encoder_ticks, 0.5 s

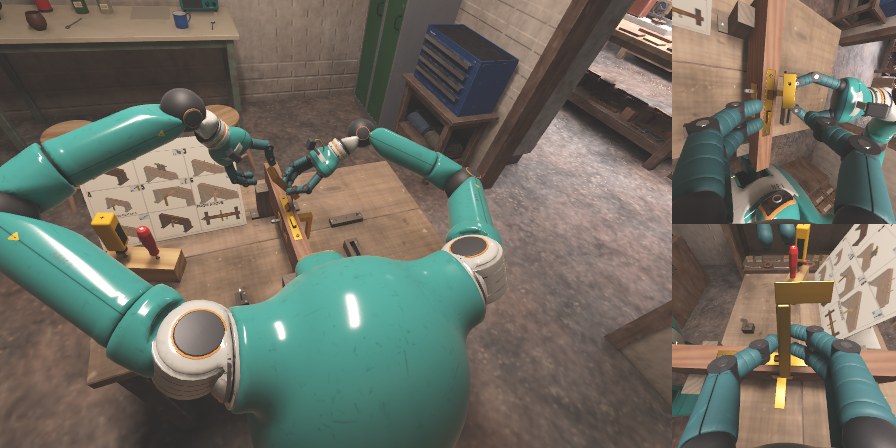R joints 68 54 -45 102 115 -60 48, 446 -10 265, -6 82 -57, 100 7 1, 8, tips 0 -13 145, 12 13 146, -12 12 146. L joints 100 70 -66 113 -67 62 -17, 437 64 346, 19 -55 -81, 7 -82 57, 45, tips 0 31 145, 12 -31 147, -12 -31 147. Torso joints 483. Base. Camera -170 162 856, 58 -31 -75, -35 -93 11
2825,2662,1533,3214,3356,1365,2596,8,0,-13,145,12,13,146,-12,12,146,3189,2848,1296,3332,1281,2754,1860,45,0,31,145,12,-31,147,-12,-31,147,483,0,0,2048

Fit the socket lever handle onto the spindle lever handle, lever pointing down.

2821,2664,1536,3217,3356,1369,2596,0,0,10,132,12,-5,138,-12,-5,138,3183,2810,1283,3306,1260,2744,1865,45,0,31,145,12,-31,146,-12,-31,147,483,0,0,2048
